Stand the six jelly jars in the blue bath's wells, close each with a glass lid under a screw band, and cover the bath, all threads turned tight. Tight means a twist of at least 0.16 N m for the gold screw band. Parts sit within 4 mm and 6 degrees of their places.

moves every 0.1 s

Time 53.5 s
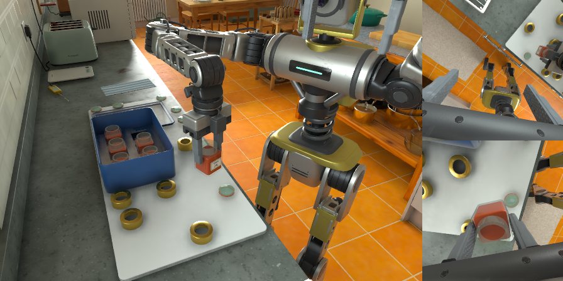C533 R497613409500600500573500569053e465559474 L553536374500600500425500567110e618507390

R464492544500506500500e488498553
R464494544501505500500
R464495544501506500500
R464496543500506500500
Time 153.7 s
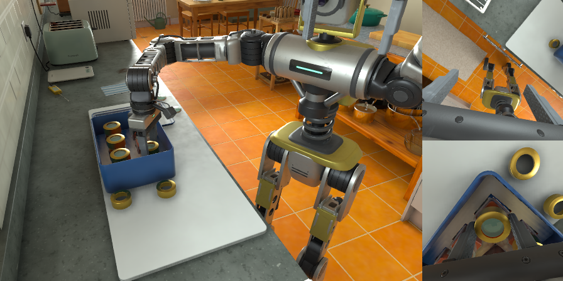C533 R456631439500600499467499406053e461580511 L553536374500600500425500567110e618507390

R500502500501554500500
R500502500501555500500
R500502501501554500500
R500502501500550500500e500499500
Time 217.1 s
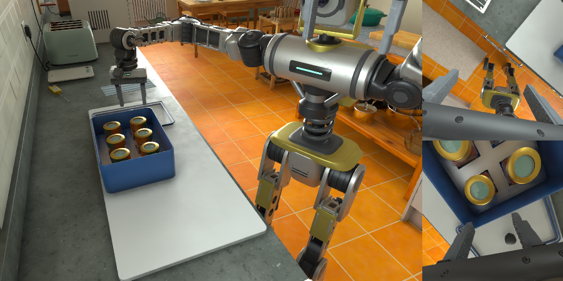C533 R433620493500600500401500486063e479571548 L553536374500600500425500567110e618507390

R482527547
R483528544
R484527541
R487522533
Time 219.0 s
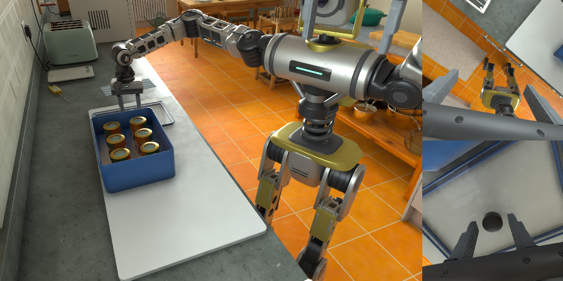C533 R424642518500600501401500486050e484567552 L553536374500600500425500567110e618507390

R500510500
R500506500
R500503500
hold
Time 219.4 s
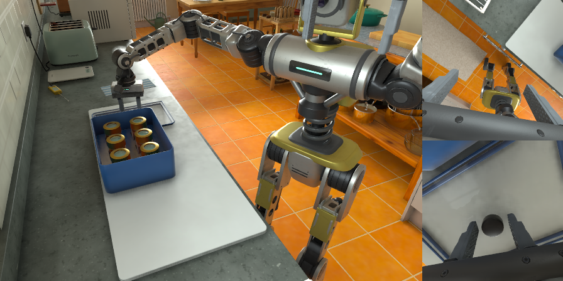C533 R424644518500600500401500486050e484568552 L553536374500600500425500567110e618507390

hold
R500500500500500500460
R500500500500500500460
R500500500500500500461
hold
R500498500
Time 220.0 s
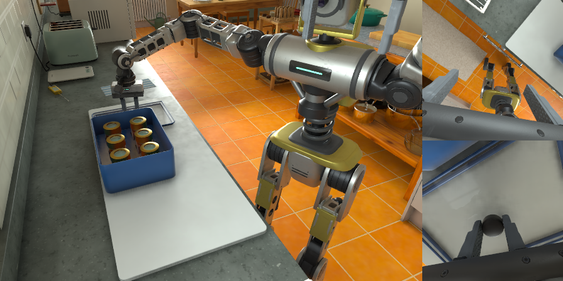C533 R424644518500600500401500486033e484568552 L553536374500600500425500567110e618507390

R500489501
R500476502e506498505
R499460503e507498506
R499448504
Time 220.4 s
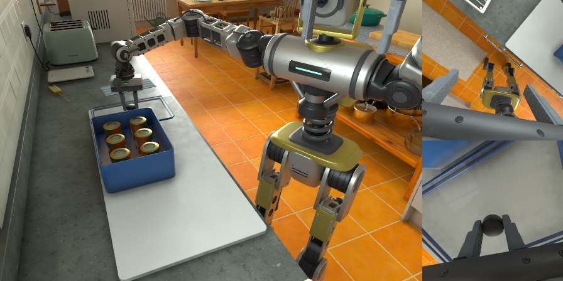C533 R424638518501600501401501486033e485567553 L552536374500600500425500567110e618508390

R499443504
R500446502
R501456496499497500500
R502466489499493500500
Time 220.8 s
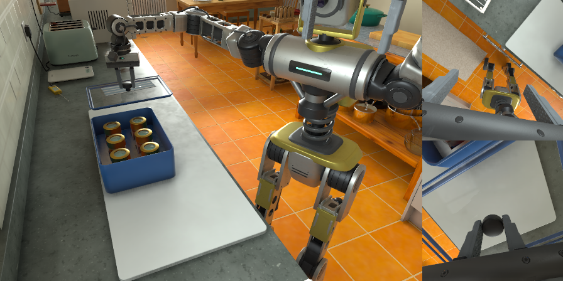C533 R423616520500600501401500486033e486566554 L553536374500600500425500567110e618507391

R503478483500487500500
R504486480500483500500
R505492478500481500500
R506495475500481501500
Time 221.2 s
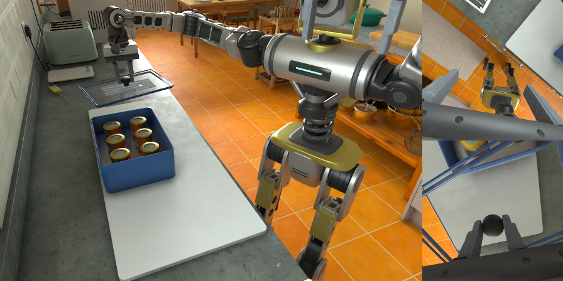C533 R425608511501600500407501462033e483568551 L552536374500600500425500567110e618507391

R507497472500481500500
R507498470499481500500
R507500469499481500500
R507500468500481500500
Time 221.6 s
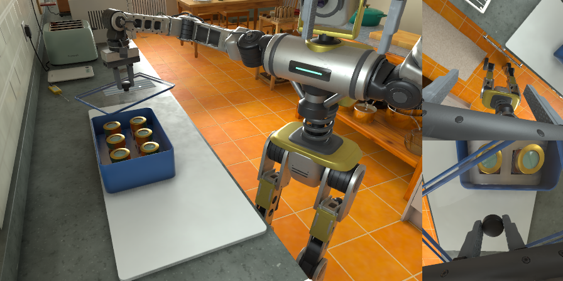C533 R428608499500600500422500438033e479571547 L552536374500600500425500567110e618507391

R507499467500481500500
R508499466500481500500
R508499466499481500500
R508499466499481500500
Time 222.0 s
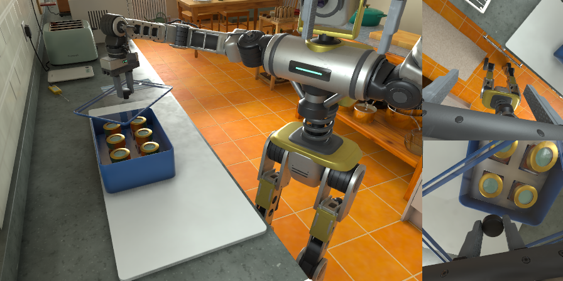C533 R431608487500600500440501420033e472576539 L552536374500600500425500567110e618507390

R507499467500481500500e487507480
R507500468500481500500
R508500469500481500500
R508502470500482500500
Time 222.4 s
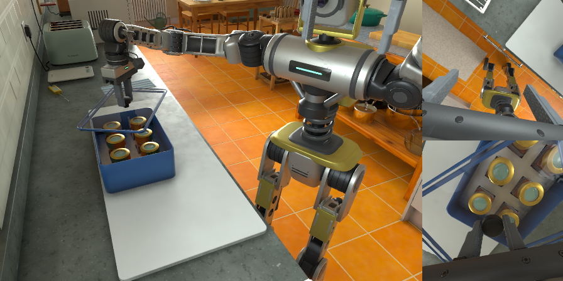C533 R434609473500600500465500406033e467579530 L552536374500600500425500567110e618507390

R506503472499482500500
R506503474499481500500
R505504477500481500500
R505504479500482500500e495499486
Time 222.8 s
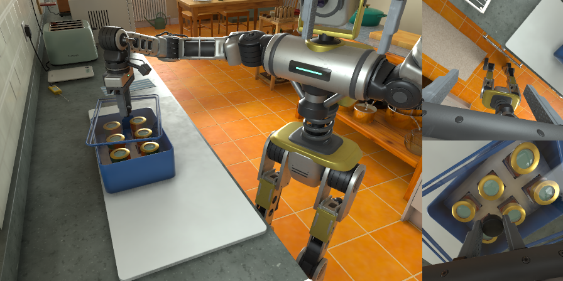C533 R436611461500600500492500400033e464582521 L552536374500600500425500567110e618507390

R504506483500485500500
R504506487499488500500
R503504493500494500500
hold
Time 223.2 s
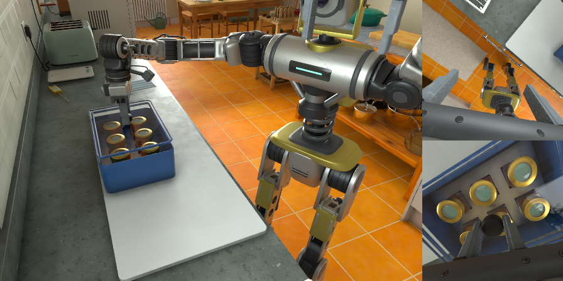C533 R438614454501600500513500401033e463582518 L553536374500600500425500567110e618508390

hold
R500497500
R500498500
R500504500500499500500
R501510500500498501500
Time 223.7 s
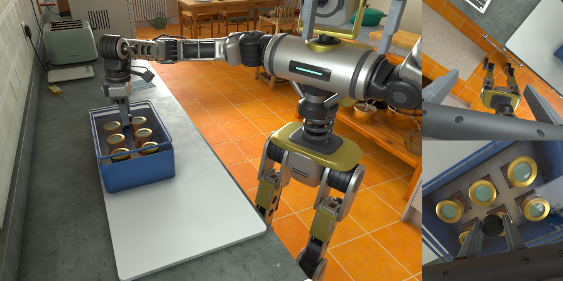C533 R438615454500600500514500401033e463582518 L553536374500600500425500567110e618508390

R501511501
R500508501500500500500
R500505500
R500504500
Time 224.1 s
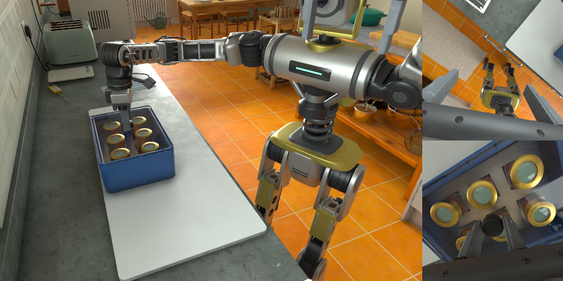C533 R438620454500600500515500401033e463583519 L553536374500600500425500567110e618508390

hold
hold
hold
R500498500
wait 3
R500500500500500500517
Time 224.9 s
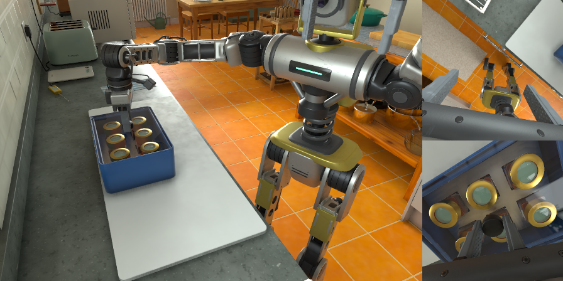C533 R438620454500600500515500401033e463583519 L553536374500600500425500567110e618508390

hold
hold
hold
R501497500
R502488501
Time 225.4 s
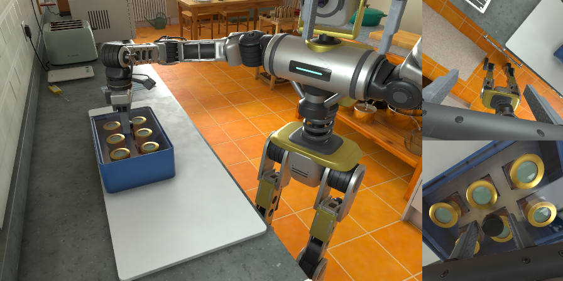C533 R438620454500600500515500401050e463583519 L553536374500600500425500567110e618508390

R507477503
R515467507
R524463511e502484511
R533467515e504484515
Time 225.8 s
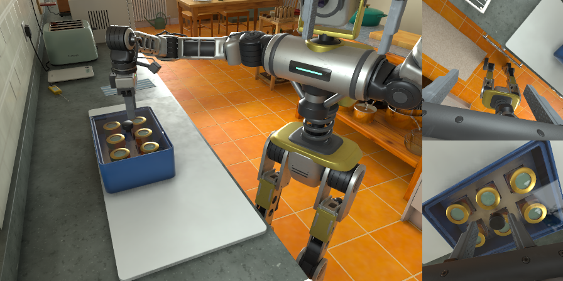C533 R444607457500600500515500401050e464579521 L553536374500600500425500567110e618508390

R539474518e507489520
R542480519e507491520
R543483519e509491519
R543486519e510490518
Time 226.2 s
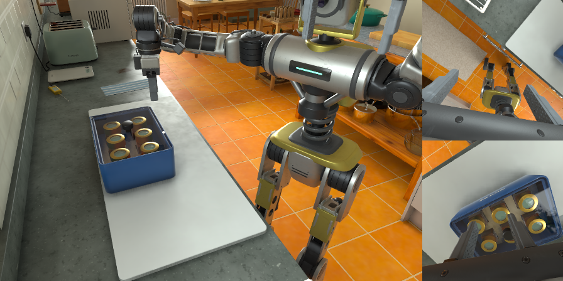C533 R461598465499600500515500401050e467574529 L553536374500600500425500567110e618507390

R538488517e509489517 Le501499500
R530491513e508491512
R520494509
R510497504
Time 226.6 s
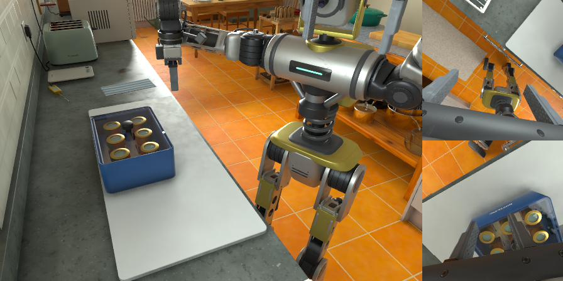C533 R474594470499600500515500401050e470571535 L553536374500600500425500567110e618508391

hold
hold
hold
hold
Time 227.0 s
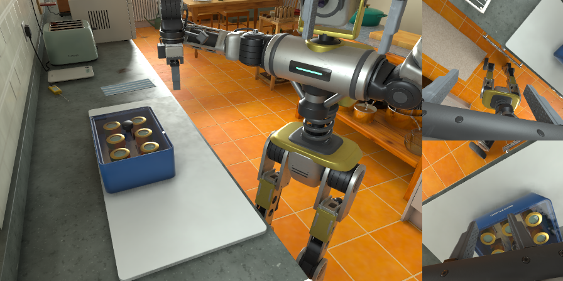C533 R474593471500600500515500401050e470571535 L553536374500600500425500567110e618508391

hold
hold
hold
hold
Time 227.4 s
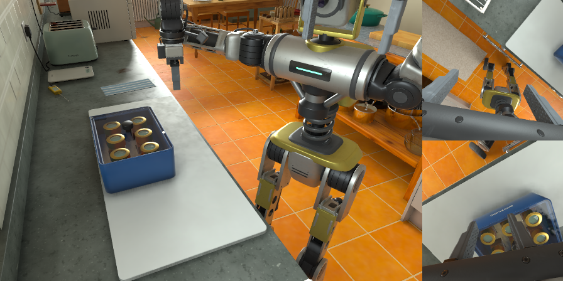C533 R474593471500600500515500401050e470571535 L553536374500600500425500567110e618508391

done
